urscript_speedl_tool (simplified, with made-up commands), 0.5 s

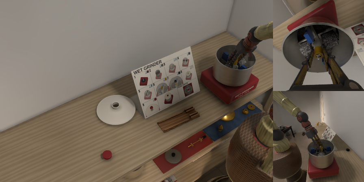R 579 1128 1326, -7 92 39, -98 0 -19, 34. Base. Camera 1360, 0 73 69, 100 1 0

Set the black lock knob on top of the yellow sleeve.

speedl(in_tool([0.000, 0.000, 0.000, 0.00, 0.00, 0.00]), a=5)
rq_move(162)
set_base([0.000, 0.000, 0.000])
